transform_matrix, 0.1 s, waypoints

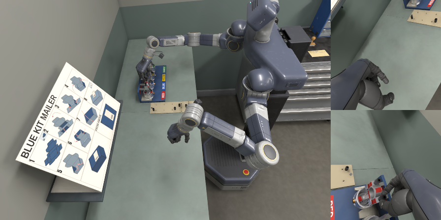R 645 -159 158, 0 0 -100, 69 72 0, 1, tips 14 35 125, 17 58 126, 7 45 72, -9 41 65, -21 40 57. L 419 372 241, -24 11 -96, -88 40 26, 12, tips 15 -27 124, 15 -65 125, 7 -43 74, -10 -40 66, -22 -39 60. Base. Camera 410 880 1074, 8 -64 -77, -100 -2 -9
right matrix: -0.719 0.695 -0.001 0.645 0.695 0.719 -0.004 -0.159 -0.002 -0.004 -1.000 0.158; gripper: 0.001; thumb: 0.014 0.035 0.125; index: 0.017 0.058 0.126; middle: 0.007 0.045 0.072; ring: -0.009 0.041 0.065; little: -0.021 0.040 0.057
left matrix: -0.416 -0.877 -0.240 0.419 -0.909 0.402 0.107 0.372 0.003 0.263 -0.965 0.241; gripper: 0.012; thumb: 0.015 -0.027 0.124; index: 0.015 -0.065 0.125; middle: 0.007 -0.043 0.074; ring: -0.010 -0.040 0.066; little: -0.022 -0.039 0.060
base: 0.000 0.000 0.000

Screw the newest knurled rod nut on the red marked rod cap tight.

right matrix: -0.719 0.695 0.005 0.645 0.695 0.719 0.003 -0.159 -0.002 0.005 -1.000 0.159; gripper: 0.002; thumb: 0.016 0.033 0.125; index: 0.016 0.061 0.126; middle: 0.007 0.045 0.071; ring: -0.009 0.041 0.064; little: -0.022 0.040 0.056
left matrix: -0.423 -0.874 -0.238 0.419 -0.906 0.408 0.113 0.373 -0.001 0.263 -0.965 0.241; gripper: 0.013; index: 0.015 -0.066 0.125; middle: 0.006 -0.043 0.074; little: -0.021 -0.039 0.060
